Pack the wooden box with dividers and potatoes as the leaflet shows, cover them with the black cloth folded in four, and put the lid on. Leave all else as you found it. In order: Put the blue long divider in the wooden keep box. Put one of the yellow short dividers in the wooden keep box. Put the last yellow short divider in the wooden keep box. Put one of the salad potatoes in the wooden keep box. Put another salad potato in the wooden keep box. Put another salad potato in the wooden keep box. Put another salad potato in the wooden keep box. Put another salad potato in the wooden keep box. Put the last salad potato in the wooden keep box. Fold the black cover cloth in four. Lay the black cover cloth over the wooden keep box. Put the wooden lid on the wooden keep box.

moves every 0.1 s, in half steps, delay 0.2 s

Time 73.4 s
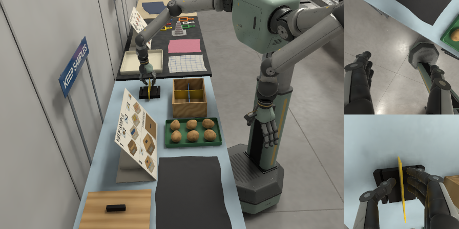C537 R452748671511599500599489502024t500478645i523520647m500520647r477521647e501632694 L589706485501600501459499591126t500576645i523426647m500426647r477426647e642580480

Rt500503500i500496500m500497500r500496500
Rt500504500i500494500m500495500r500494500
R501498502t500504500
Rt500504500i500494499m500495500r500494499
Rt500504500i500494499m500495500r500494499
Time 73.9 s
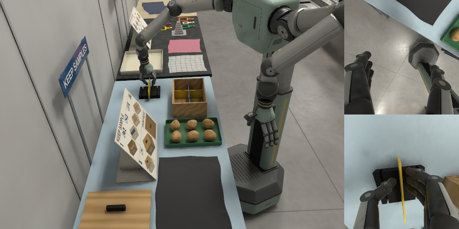C537 R453748671511599500599489502019t500480645i523516647m500517647r477517647e501632694 L589706485501600501459499591126t500576645i523426647m500426647r477426647e642580480

Rt500504500i500494500m500495500r500495500
Rt500504500i500495500m500495500r500496500
Rt500504500i500495500m500495500r500496500
Rt500504500i500495500m500495500r500495500
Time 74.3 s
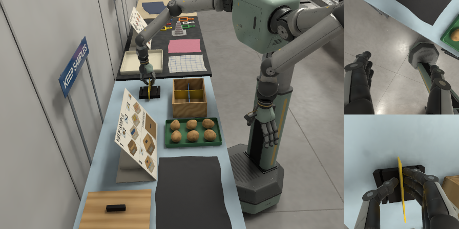C537 R452748671511599500599489502009t500484645i523510647m500512647r477511646e501632694 L589706485501600501459499591126t500576645i523426647m500426647r477426647e642580480

Rt500504500m500495500r500495500
Rt500500501i500499500m500499500r500501500
Rt500511495i500494497m500495497r500496497
Rt500522488i500488494m500490494r500490494
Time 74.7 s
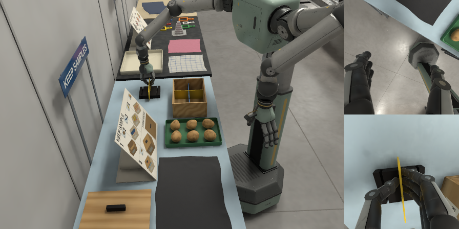C537 R452748671511599500599489502002t500487645i523506647m500507647r477507647e501632694 L589706485501600501459499591126t500576645i523426647m500426647r477426647e642580480

Rt500529482i500484491m500485492r500485492
Rt500527483m500486493r500486493
Ri500484492m500485493r500486494
Rt500526484
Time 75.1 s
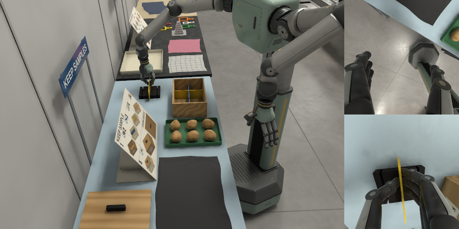C537 R452748671511599500599489502000t500490644i523505646m500506646r477506645e501632694 L589706485501600501459499591126t500576645i523426647m500426647r477426647e642580480

hold
hold
R501476502
R501454502
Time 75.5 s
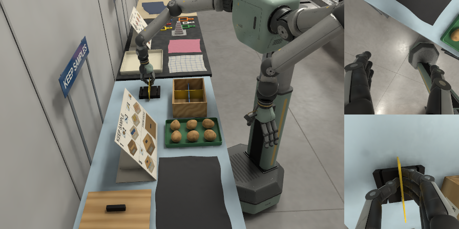C537 R453748671511599500599489502000t500490644i523505646m500506646r477506646e501632694 L589706485501600501459499591126t500576645i523426647m500426647r477426647e642580480

R503438500
R504428502
R504416502e503452519
R504412499
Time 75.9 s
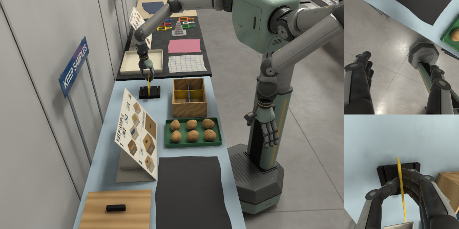C537 R452738671511599500599489502000t500490644i523505646m500506646r477506646e502627697 L589706485501600501459499591126t500576645i523426647m500426647r477426647e642580480

R513430491500504500500
R526454481500510500500
R536474472500520497500
R543486461499530498500
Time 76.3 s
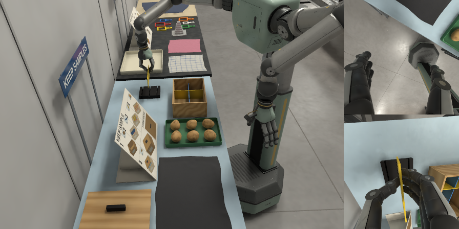C537 R455721669511599500599489498000t500490644i523505646m500506646r477506646e504617704 L589706485501600501459499591126t500576645i523426647m500426647r477426647e642580480

R549494455500534500500
R553496452499534498500
R555496450499534498500
R556496452500534500500
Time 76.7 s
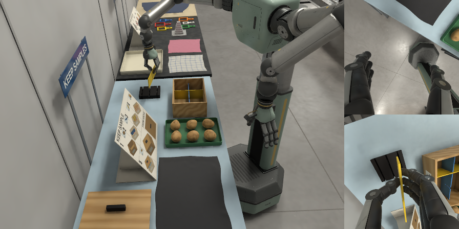C537 R464719660511599498597489478000t500490644i523505646m500506646r477506646e506617707 L589706485501600501459499591126t500576645i523426647m500426647r477426647e642580480

R552496456499532498500m500486493r500485492e501500502
R543496461499526498500
R526496478500514500500
hold
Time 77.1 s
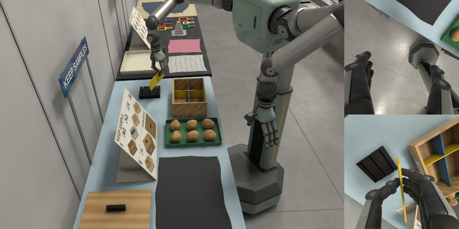C537 R475718650510599495588489455000t500490644i523505646m500506646r477506646e507618709 L589706485501600501459499591126t500576645i523426647m500426647r477426647e642580480

R501500502497502500500
R501500502
hold
hold
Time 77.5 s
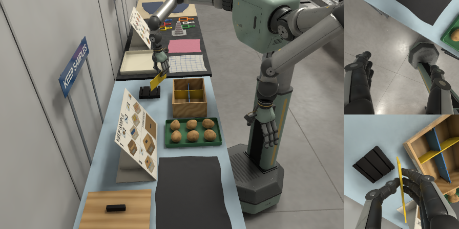C537 R477718648510599494586489451000t500490644i523505646m500506646r477506646e507618709 L589706485501600501459499591126t500576645i523426647m500426647r477426647e642580480

B500504497
B501512491
B502520484
B502528477
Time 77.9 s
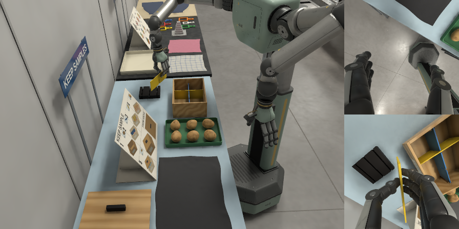C537 R477719648510599493586488450000t500490644i523505646m500506646r477506646e507618710 L588705484501600501459500591126t500576645i523426647m500426647r477426647e642580480

B503536471
B504543466
B505549461
B505554456
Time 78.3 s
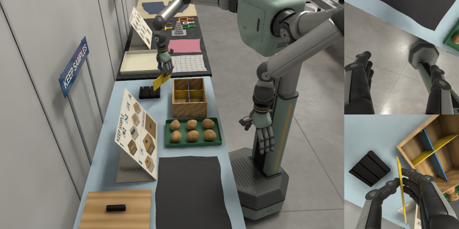C537 R484718646509599493582488444000t500490644i523505646m500506646r477506646e517618706 L582705474501600501466500594126t500576645i523426647m500426647r477426647e636580468

B506557453
B507562450
B507565448
B507566446
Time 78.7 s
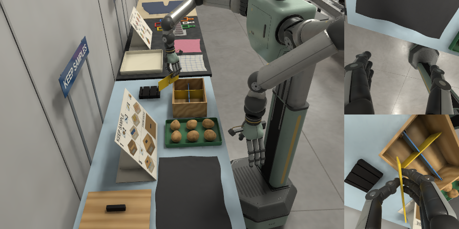C537 R496718642508599492574488433000t500490644i523505646m500506646r477506646e536618696 L570705458501600501480500598126t500576645i523426647m500426647r477426647e623580445

B508566446
B508565447
B507563449
B506560451
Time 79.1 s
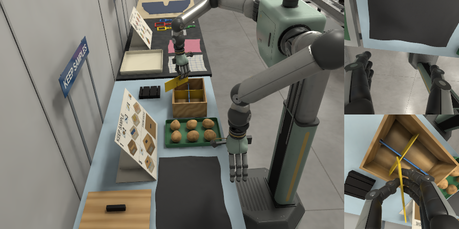C537 R511718632506599491560489421000t500490644i523505646m500506646r477506646e563618677 L550706438501600501498499600126t500576645i523426647m500426647r477426647e596580413

B506557454
B505551459
B504547462
B504539468
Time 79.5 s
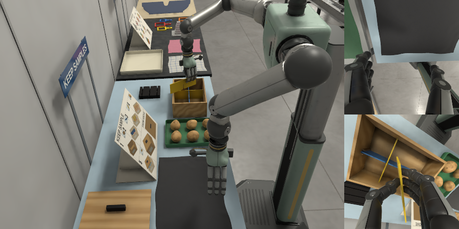C537 R520718624505599490549489414000t500490644i523505646m500506646r477506646e575618665 L534706427501600501511499599126t500576645i523426647m500426647r477426647e580580399

B503533473
B502525479
B501518485
B501509493
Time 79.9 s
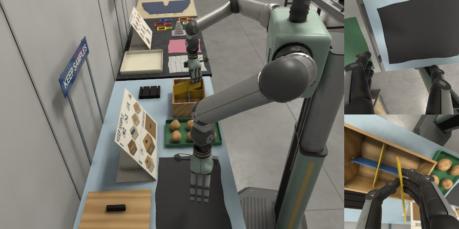C537 R526718618504599489541489410000t500490644i523505646m500506646r477506646e586618652 L521706420501600501520499598126t500576645i523426647m500426647r477426647e563580387

hold
hold
hold
hold
